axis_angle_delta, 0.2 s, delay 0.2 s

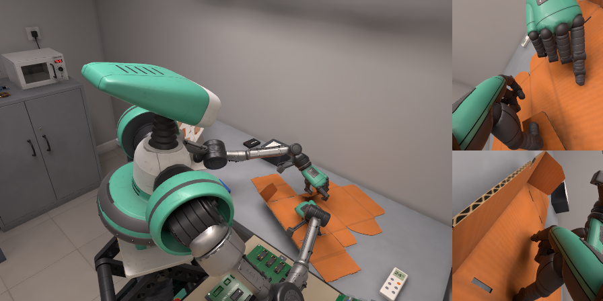R 554 -87 8, 51 0 -86, 7 100 4, 72, tips 8 -11 121, 15 108 123, 6 44 75, -10 41 66, -22 39 60. L 658 -11 41, 31 -16 -94, -11 97 -20, 30, tips 20 -15 107, 16 -77 108, 6 -44 74, -10 -40 66, -21 -39 60. Base. Camera -129 -663 843, 39 75 -54, 90 -44 5

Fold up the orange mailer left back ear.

right position: -0.2 -0.2 -2.7; rotation: -0.59 0.76 0.26 2.9; gripper: 7.0; thumb: 1.1 0.3 0.2; index: 1.3 0.2 0.0; middle: 0.0 -0.1 0.1; ring: 0.0 0.0 0.0; little: 0.0 0.0 0.0
left position: 0.4 -0.2 0.1; rotation: -0.80 -0.51 0.31 0.2; gripper: 3.0; thumb: -0.4 0.1 -0.1; index: 0.0 0.1 0.0; middle: 0.0 0.0 -0.1; ring: 0.0 0.0 -0.1; little: 0.0 0.0 0.0
